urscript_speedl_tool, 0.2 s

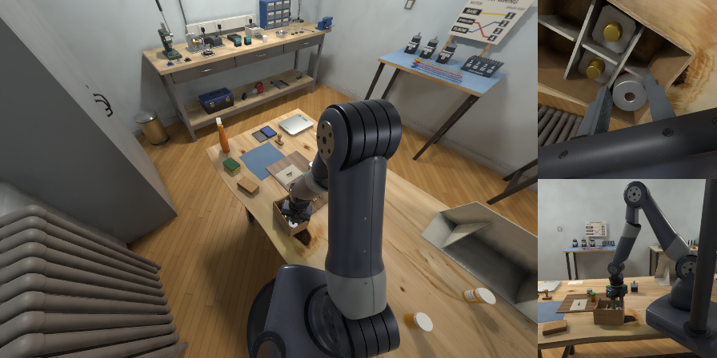R 107 722 326, 0 100 0, 96 0 -26, 39. Base. Camera 810, 0 79 61, 100 0 0

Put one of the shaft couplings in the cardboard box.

speedl(in_tool([0.002, -0.004, 0.014, 0.00, 0.00, 0.00]), a=5)
rq_move(186)
set_base([0.000, 0.000, 0.00])
